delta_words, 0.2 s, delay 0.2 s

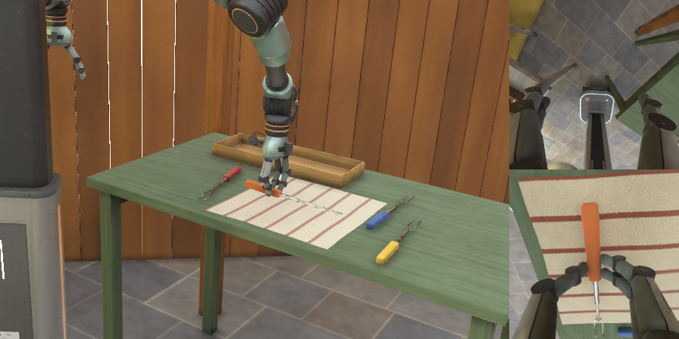R 81 599 1541, 0 100 0, 55 0 83, 14, tips 0 -16 145, 12 15 146, -12 16 146. L -580 420 1959, 0 100 0, 100 0 5, 126, tips 0 75 145, 12 -74 147, -12 -74 147. Base. Camera 660, 2 34 94, 100 -6 0

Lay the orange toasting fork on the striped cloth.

R left 1 down 39 tipaway 0 close 14t500521489i500483493m500484493 L right 0 tipaway 0 B500500500
